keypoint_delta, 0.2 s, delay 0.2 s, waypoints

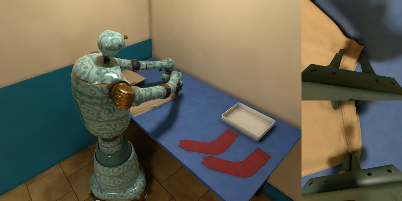R 178 958 1343, 10 95 30, 76 -26 59, 5. L 112 962 1464, -6 99 -10, 74 11 66, 50. Base. Camera 1778, -2 61 80, 100 4 0

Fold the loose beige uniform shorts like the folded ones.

R499500501507499502499502496 L497503498496500497503501503 B500500500
